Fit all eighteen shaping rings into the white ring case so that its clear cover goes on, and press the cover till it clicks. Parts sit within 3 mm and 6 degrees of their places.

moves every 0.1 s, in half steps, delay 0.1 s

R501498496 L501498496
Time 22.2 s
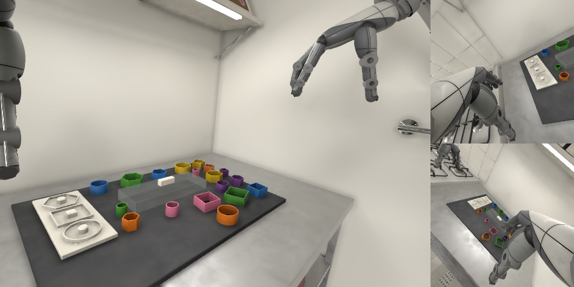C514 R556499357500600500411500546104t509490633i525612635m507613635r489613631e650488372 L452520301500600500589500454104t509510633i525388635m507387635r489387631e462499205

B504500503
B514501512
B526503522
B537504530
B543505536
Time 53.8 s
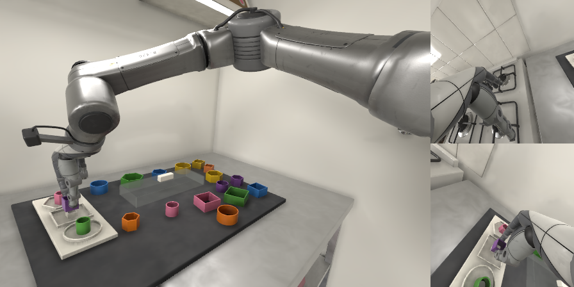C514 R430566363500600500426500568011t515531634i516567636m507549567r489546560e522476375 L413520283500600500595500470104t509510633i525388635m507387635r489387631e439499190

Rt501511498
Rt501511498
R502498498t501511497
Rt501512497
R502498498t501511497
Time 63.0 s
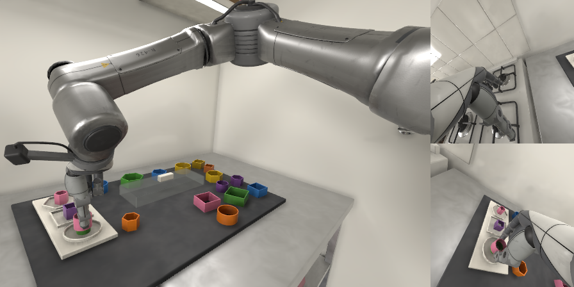C514 R443570352500600501446500584016t515528634i517571635m507549568r489546560e520475373 L413520283500600500595500470104t509510633i525388635m507387635r489387631e439499190

hold
hold
hold
R503498496t501505499i500495499
R503500496t500501500i500499500
Rt500499500i500501500
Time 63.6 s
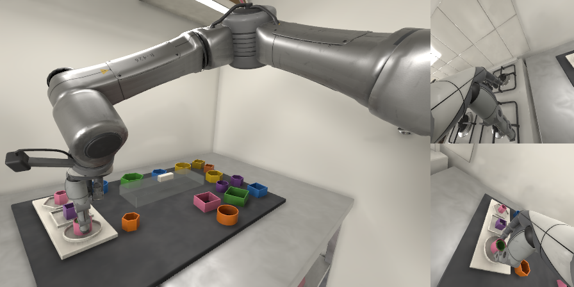C514 R443571351500600501446500584016t515528634i517571635m507549568r489546560e519476373 L413520283500600500595500470104t509510633i525388635m507387635r489387631e439499190

hold
Rt500499500i500501500
R502496498t500499500
R502486498t499495500i500505500m500500501r500500501
R504474499t499494500i500507500m500499506r500498505
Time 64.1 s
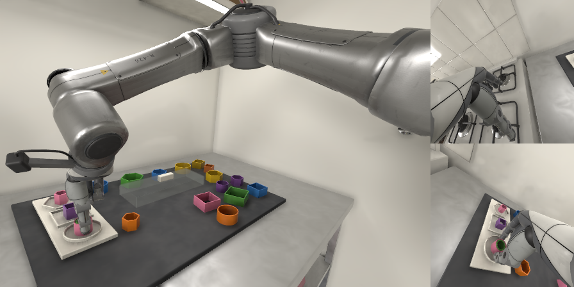C514 R444571352500600501446500584019t514526634i517573636m507549568r489546560e519476373 L413520283500600500595500470104t509510633i525388635m507387635r489387631e439499190

R521464508500502500500t499496500m500498508r500499506
R542464517500504500500t500501500i499501500m500498508r500499506
R562476531500506500500t500501500i499500500m499500506r500499506
R575494537500508500500e559490525
R567508534498508500500r500499503
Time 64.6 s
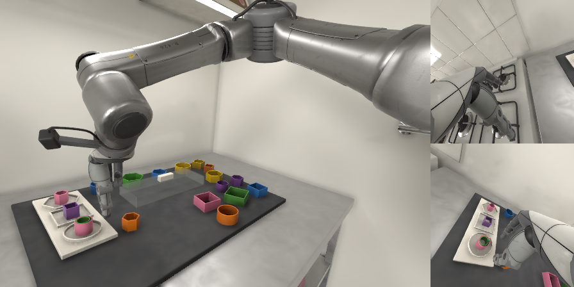C514 R454564357500600501449499586025t514522634i516579636m507547578r489544569e529472377 L413520283500600500595500470104t509510633i525388635m507387635r489387631e439499190

R550512525498506498500m500500502
R528514513500504498500
R511514504m500500501
R504508499
R502502498
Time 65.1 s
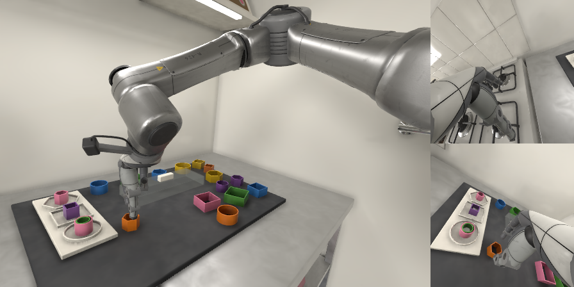C514 R463568362500600500452500588025t514522634i516580636m507547580r489543571e538472381 L413520283500600500595500470104t509510633i525388635m507387635r489387631e439499190

hold
hold
R503506496
R503514496
R500520498
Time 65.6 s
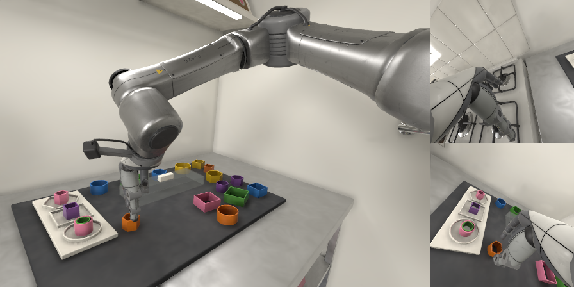C514 R463569362500600500452500588025t514522634i516580636m507547580r489543571e538473381 L413520283500600500595500470104t509510633i525388635m507387635r489387631e439499190

R500522498t500502500i500497500
R503518496t501505500i500494500
R503510496i500494500
R500504498t501504500i500493500
Rt501504500
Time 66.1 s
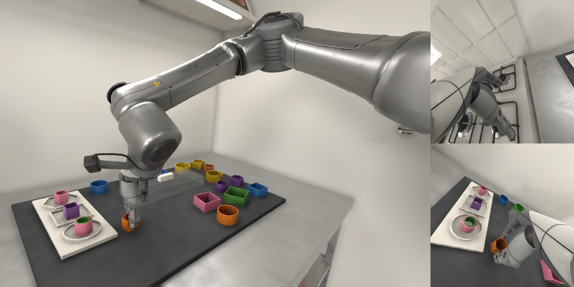C514 R463574362500600500452500588018t515526634i516574636m507547580r489543571e536475381 L413520283500600500595500470104t509510633i525388635m507387635r489387631e439499190

Rt500501500
R502494498t500504499i500494498
R502484498t500508498i501490497m500500497r500501497
R498472498500502500500t501512497i502488496r500500497
R486450502500508500500t501512497i502489497m500500496r500500497
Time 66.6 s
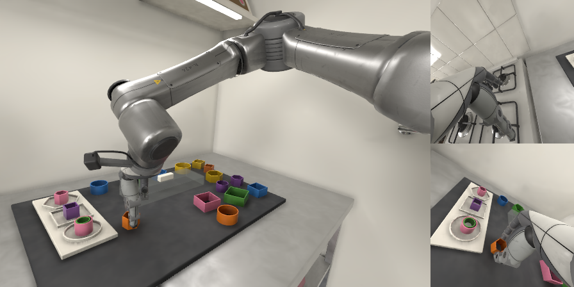C514 R463572362500600500453500588016t515527634i516571635m507547578r489544569e536475381 L413520283500600500595500470104t509510633i525388635m507387635r489387631e439499190

R470434507502514500500t501512497m500500497r500500497
R447446513502524500500t501512497m500500497r500500497e457484476
R426468519500532500500t501512497m500500497r500500497e431496468
R417486522500534500500t501511498m500500497r500501497
R417494522500536500500t501511498m500500497r500501497
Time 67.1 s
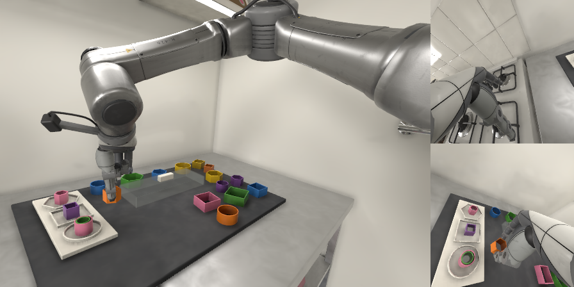C514 R447560367500600500475500597015t515528634i517571635m507547573r489544564e525472375 L413520283500600500595500470104t509510633i525388635m507387635r489387631e439499190

R419496524502536500500t501512497m500500497r500501497
R421498523502536500500t501512497m500500497r500501498
R421498521502534502500
R423500521502534502500t501511498m500501498r500502499
R431504520502530502500t501511497
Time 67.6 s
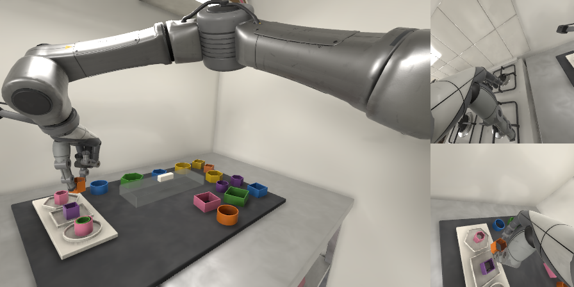C514 R426560373501600499506501600015t515528634i517571635m507547569r489546561e508478365 L413520283500600500595500470104t509510633i525388635m507387635r489387631e439499190

R447508515504522503500t501512497m500501499
R470508509504514503500
R487510504
R498506502502502500500
hold
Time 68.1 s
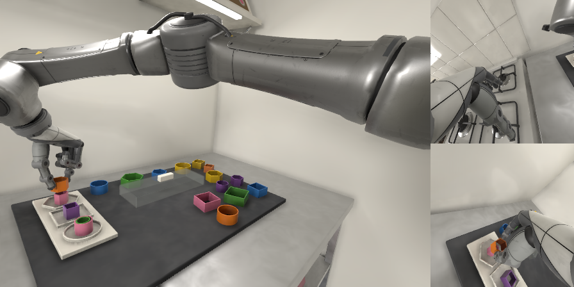C514 R416563376501600500521500598016t515528634i517571635m507548568r489547560e495487354 L413520283500600500595500470104t509510633i525388635m507387635r489387631e439499190

R502498498502500502500
hold
hold
hold
hold
R504502499498504500500
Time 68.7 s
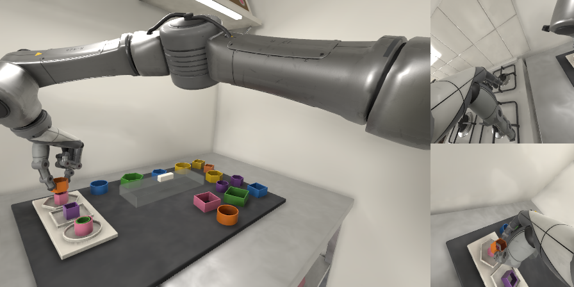C514 R416563377500600500522500598016t515528634i517571635m507548568r489547560e495488354 L413520283500600500595500470104t509510633i525388635m507387635r489387631e439499190

R506506499496506499500
R506510499498504500500
R505514497
R503520496
R500522498500498500500
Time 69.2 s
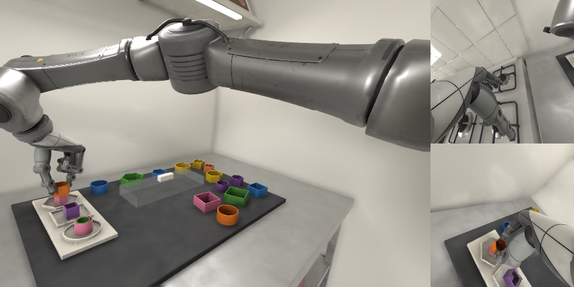C514 R416566377500600499524501597016t515528634i517571635m507548568r489547560e494490354 L413520283500600500595500470104t509510633i525388635m507387635r489387631e439499190

R502518498
R503514496
R503508496
hold
R502496498
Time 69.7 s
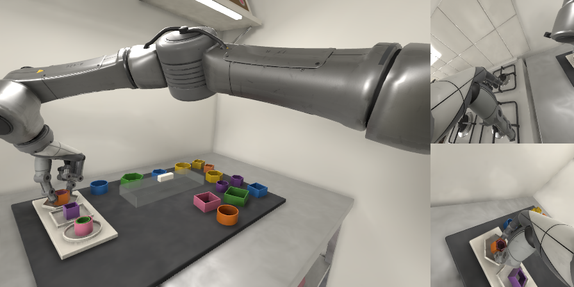C514 R416571377500600498524501597016t515528634i517571635m507548568r489547560e494493354 L413520283500600500595500470104t509510633i525388635m507387635r489387631e439499190

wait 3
R502500498t501506499i501495499
Rt500499500i500499500
Ri500501500
R503498496
Rt500499500i500501500
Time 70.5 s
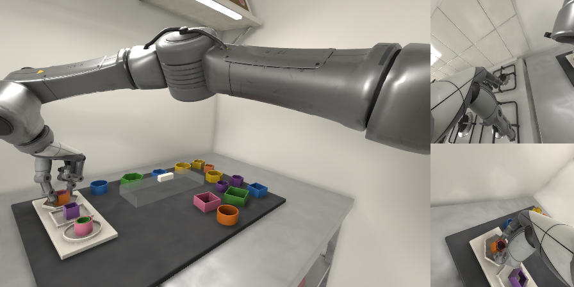C514 R416571377500600498524501597019t515526634i517573635m507548568r489547560e494493354 L413520283500600500595500470104t509510633i525388635m507387635r489387631e439499190

R502496498i500501500
R502486498t499495500i500505500m500500501
R504470499t499495500i500507500m500499506r500498505
R513450506
R525438519t500501500i499502500m500500507r500499506
R546450539t500501500m500500506r500499506
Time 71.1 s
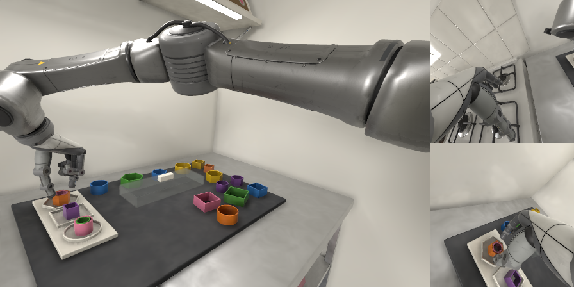C514 R417566378500600499524501597026t514521634i517579635m507547573r489545564e495489355 L413520283500600500595500470104t509510633i525388635m507387635r489387631e439499190

R567472558m500500505
R575488568500502500500r500499503
R577496568m500500502
R578498566
R576498566
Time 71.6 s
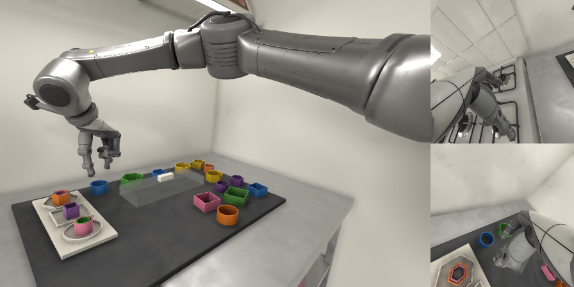C514 R436559395500600499524501597026t514522634i516580635m507547580r489544571e516480372 L413520283500600500595500470104t509510633i525388635m507387635r489387631e439499190

R575496568e557492534
R577496568500502498500
R576496566
R578498566
R578498566
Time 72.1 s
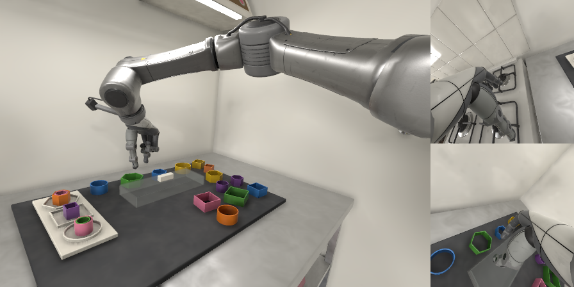C514 R454559413500600499525501597026t514522634i516580635m507547580r489544571e531478380 L413520283500600500595500470104t509510633i525388635m507387635r489387631e439499190

R575496568502502500500
R576496566
R576496566
R575496568
R575496568
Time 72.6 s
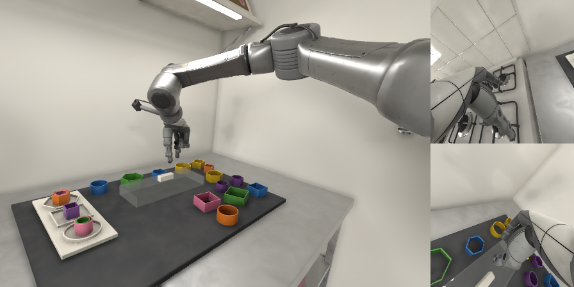C514 R475559432500600499526501597026t514522634i516580635m507547580r489544571e549478386 L413520283500600500595500470104t509510633i525388635m507387635r489387631e439499190

R578496566502502500500
R576500566
R570506563e528506505
R563516556
R548524539
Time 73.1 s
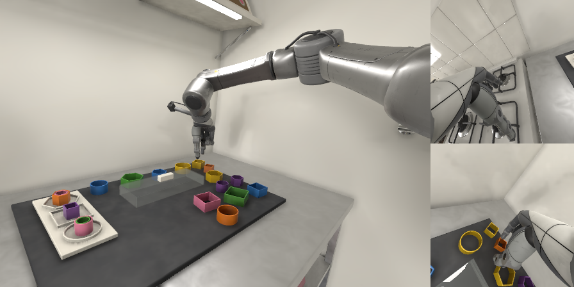C514 R497560453500600500527500596026t514522634i516580635m507547580r489544571e564480388 L413520283500600500595500470104t509510633i525388635m507387635r489387631e439499190

R532532524
R516528511
R506518501
R503506496
hold
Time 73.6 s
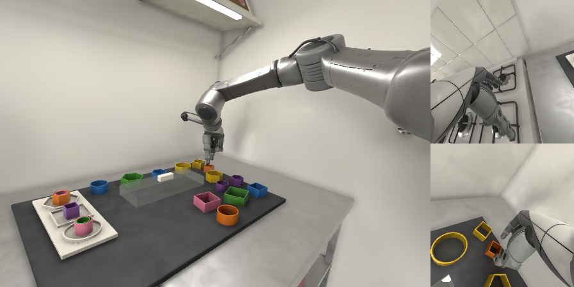C514 R503567458500600500527500596026t514522634i516580635m507547580r489544571e565482389 L413520283500600500595500470104t509510633i525388635m507387635r489387631e439499190

hold
R501506496
R501514496
R502520498
R502522498t500501500i500498500
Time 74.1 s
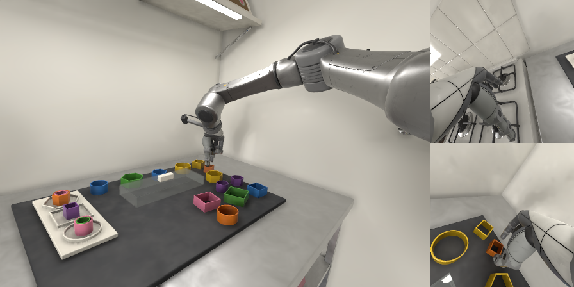C514 R503570458500600500526500596026t514522634i516580635m507547580r489544571e564484389 L413520283500600500595500470104t509510633i525388635m507387635r489387631e439499190

R503518496t500504500i500495500
R503510496t501504500i500495500
Rt501504500i500494500
Rt500503500i500494500
Rt500503500
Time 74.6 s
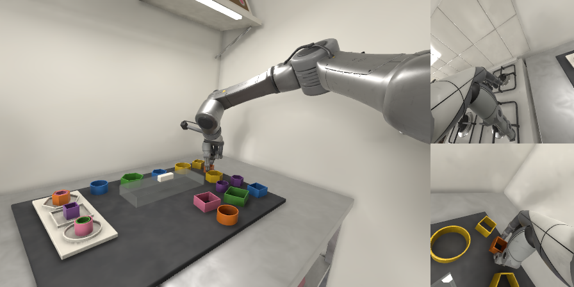C514 R503574458500600500527500596019t515526634i516574636m507547580r489544571e563485389 L413520283500600500595500470104t509510633i525388635m507387635r489387631e439499190

Rt500499500i500498500
R501486496t500504499i501495498m500500499
R501468496t500509498i501490497m500500497r500500497
R495444491500502500500t501512497i502489497m500500496
R489426480500504500500t501512498i501490498r500500497
